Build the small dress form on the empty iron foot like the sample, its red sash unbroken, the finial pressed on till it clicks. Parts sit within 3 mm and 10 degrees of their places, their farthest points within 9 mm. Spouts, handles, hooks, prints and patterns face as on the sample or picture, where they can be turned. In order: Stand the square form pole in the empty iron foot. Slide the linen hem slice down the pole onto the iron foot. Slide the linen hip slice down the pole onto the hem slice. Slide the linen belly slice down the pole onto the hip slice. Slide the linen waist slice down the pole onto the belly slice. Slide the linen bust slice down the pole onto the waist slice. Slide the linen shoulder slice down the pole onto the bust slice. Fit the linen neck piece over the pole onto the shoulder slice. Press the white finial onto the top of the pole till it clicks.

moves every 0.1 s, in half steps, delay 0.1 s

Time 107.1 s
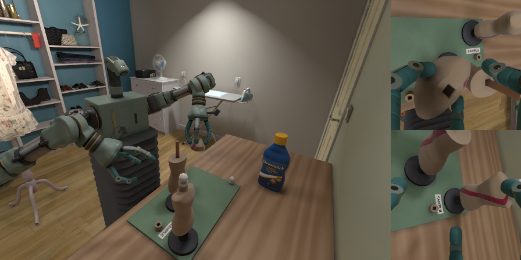C524 R449596382574566511533479408103t500426647i560535647m469518647e345591365 L498587421494587451483451414061t500545647i532481647m470486648e512543519

L476456498499548498500
L474456499499548498500
L474456499499548498500
L474456499500548500500
L476454498500548500500
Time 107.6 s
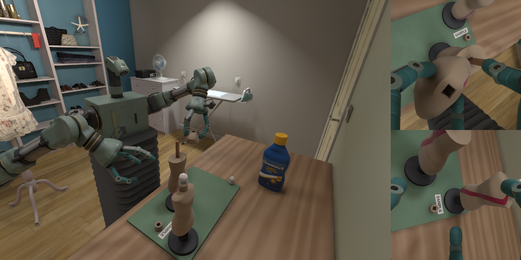C524 R449596382574566511533479408103t500426647i560535647m469518647e345591365 L493578420478587456454451426061t500545647i532481647m470486648e510542515

L477456497499546498500
L480462498497538499500
L484470500497530499500
L490482503500518500500
hold
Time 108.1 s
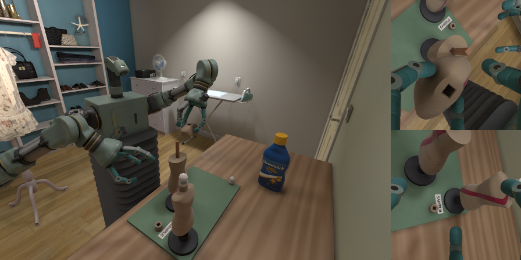C524 R449596381574566511533479408103t500426647i560535647m469518647e345591365 L488570419468587463435451441061t500545647i532481647m470486648e507539509

hold
hold
L494500497
L485500486
L473502469
L463502456500502500500
